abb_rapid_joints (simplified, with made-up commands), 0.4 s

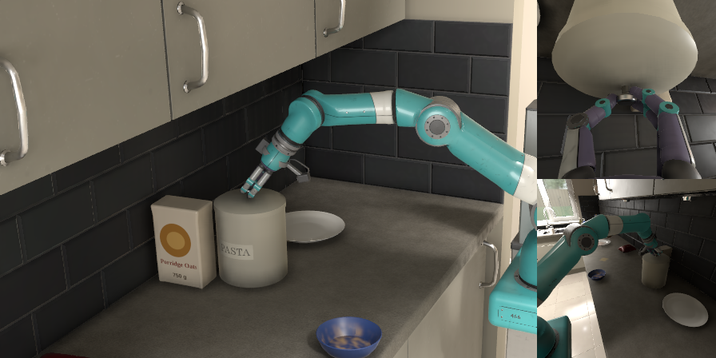R joints 74 47 47 -15 56 -105, 239 -615 205, 17 -59 -79, 96 28 0, 15, tips 0 -18 122, 10 11 123, -10 13 123. Torso joints 587. Camera 1725 308 846, -81 -48 -33, -49 87 -4
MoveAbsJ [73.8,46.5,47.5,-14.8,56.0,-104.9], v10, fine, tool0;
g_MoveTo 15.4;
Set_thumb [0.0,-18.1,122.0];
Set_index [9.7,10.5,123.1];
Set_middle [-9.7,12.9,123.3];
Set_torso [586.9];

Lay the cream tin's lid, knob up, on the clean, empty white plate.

MoveAbsJ [74.3,42.7,50.7,-14.6,56.6,-105.7], v60, fine, tool0;
g_MoveTo 0.0;
Set_thumb [0.0,-6.4,117.7];
Set_index [9.7,1.7,120.0];
Set_middle [-9.7,2.9,119.7];
